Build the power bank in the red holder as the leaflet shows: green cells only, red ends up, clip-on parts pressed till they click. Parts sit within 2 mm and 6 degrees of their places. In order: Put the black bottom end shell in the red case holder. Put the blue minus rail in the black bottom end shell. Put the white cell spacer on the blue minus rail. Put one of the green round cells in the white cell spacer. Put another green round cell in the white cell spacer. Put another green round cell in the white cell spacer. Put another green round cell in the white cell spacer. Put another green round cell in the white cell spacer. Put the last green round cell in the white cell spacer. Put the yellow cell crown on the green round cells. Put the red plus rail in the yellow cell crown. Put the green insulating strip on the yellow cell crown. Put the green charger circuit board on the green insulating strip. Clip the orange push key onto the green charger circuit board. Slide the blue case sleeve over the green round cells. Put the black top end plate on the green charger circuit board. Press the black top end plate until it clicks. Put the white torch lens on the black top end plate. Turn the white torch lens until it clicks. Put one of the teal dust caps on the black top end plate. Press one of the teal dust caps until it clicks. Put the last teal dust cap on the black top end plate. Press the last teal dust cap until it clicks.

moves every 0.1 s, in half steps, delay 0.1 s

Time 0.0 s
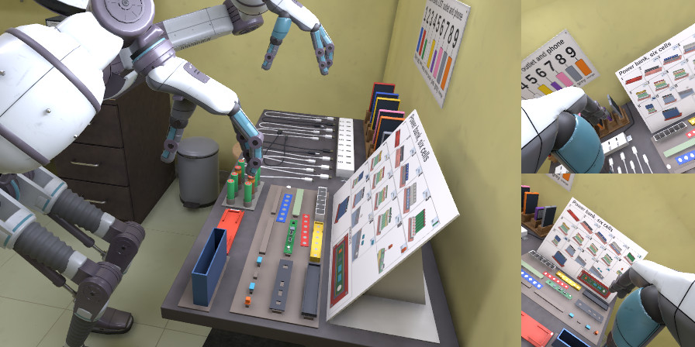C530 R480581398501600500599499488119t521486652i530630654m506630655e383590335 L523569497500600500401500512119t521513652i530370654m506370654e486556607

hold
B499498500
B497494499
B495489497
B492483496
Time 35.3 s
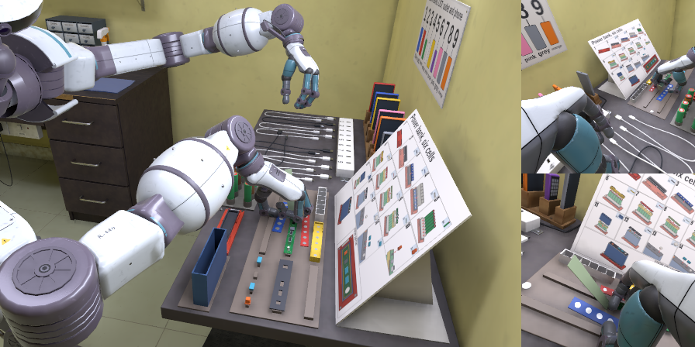C530 R518647444505599511596498472010t524537632i526580636m509555593e433607345 L527607540478595478427499568030t521467653i530417655m506417655e423590612

Rt500503501i501495500
Ri501495500
Rt500501501i501495500
R500510500t500502501i500494500
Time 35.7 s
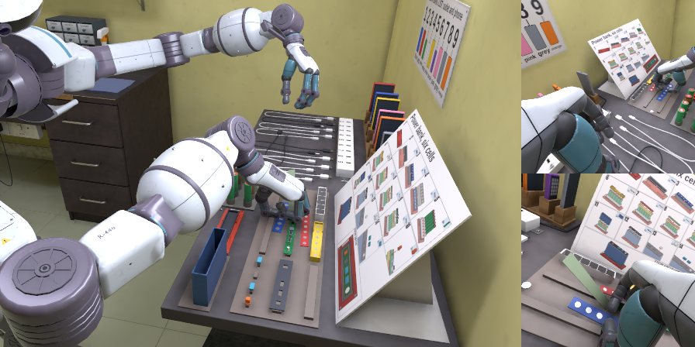C530 R518647444505599511596498472004t524541632i527575636m509555593e433607345 L527607540478595478427499568030t521467653i530417655m506417655e423590612

Rt500503501i500494500
Rt500503501i500497499
Rt500503501i500499499
Rt500503501
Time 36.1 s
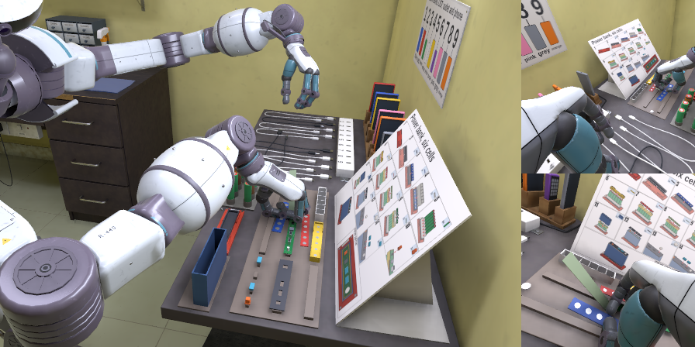C530 R518647444505599511596498472000t524544633i527571637m509555593e434607345 L527607540478595478427499568030t521467653i530417655m506417655e423590612

Rt500503501
Rt500503501
Rt500503501
Rt500503501
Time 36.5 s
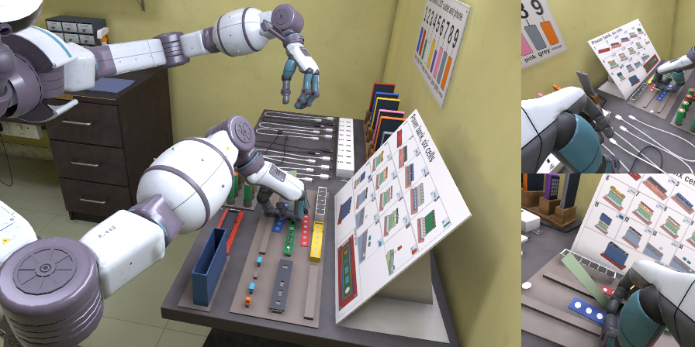C530 R518647445505599511596498472000t524548632i527572636m509555593e434607345 L527607540478595478427499568030t521467653i530417655m506417655e423590612

Rt500503501
Rt500499500i501497498
Rt500501498i501493496m500500497
Rt501504497i502491495m500499496
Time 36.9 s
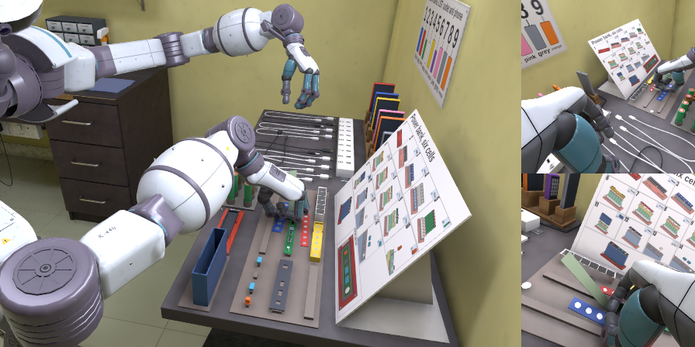C530 R518647444505599511596498472000t525551632i527571636m509555592e434607345 L527607540478595478427499568030t521467653i530417655m506417655e423590612

Rm500500496
Rt501504498i501493497m500500496
Rm500500496
Rm500500496
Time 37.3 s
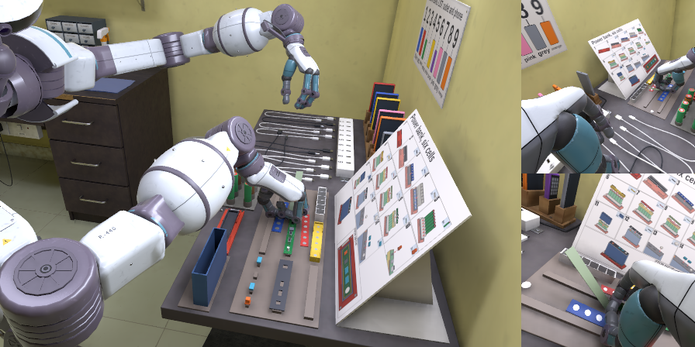C530 R518648445505599511596498472000t525552630i528567633m509554587e433608345 L527607540478595478427499568030t521467653i530417655m506417655e423590612

Rm500500496
Rm500500496
Rt501505499m500500496
R499502498m500501497
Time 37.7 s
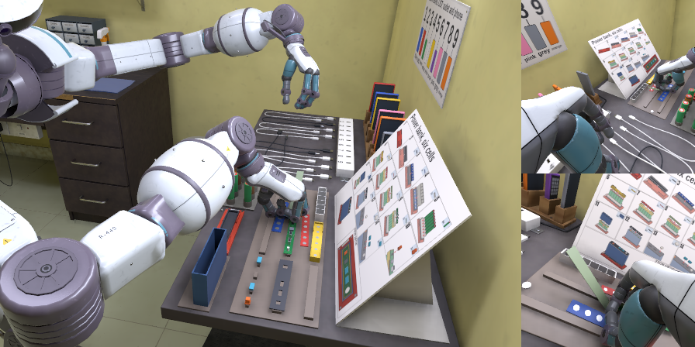C530 R518648445505599511596498472000t525552631i528567633m509554582e434608345 L527607540478595478427499568030t521467653i530417655m506417655e423590612

R499498498t501504499
Rt500499500i500499499m500500502
Rt500491502i499507501m500499508
Rt499485503i498513501m500499511
